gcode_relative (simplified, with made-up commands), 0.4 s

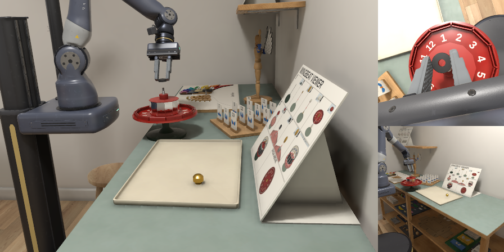R 386 -19 219, -3 -51 -86, -100 6 0, 29. Base. Camera 627 -1249 398, -12 95 -28, 99 11 -5

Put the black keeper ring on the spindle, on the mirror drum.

G91 G1 X-2.7 Y8.8 Z-14.1 A0.0 B0.0 C0.0 S0.9
